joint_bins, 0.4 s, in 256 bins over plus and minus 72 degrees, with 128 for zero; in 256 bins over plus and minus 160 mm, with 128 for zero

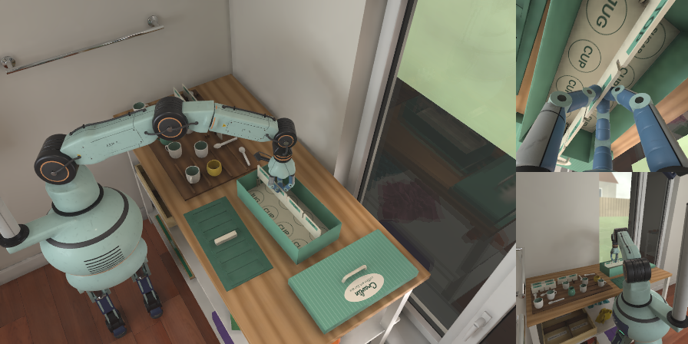R joints 115 69 44 5 72 -31, -320 -621 114, -2 4 -100, 7 -100 -4, 0, tips 0 -9 146, 5 5 146, -6 5 145. Torso joints 281. Base. Camera -1138 -50 1274, 58 -34 -73, -51 -86 0

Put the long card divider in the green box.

128 129 128 128 127 128 36 128 128 128 128 128 128 128 128 128 128 128 128 128
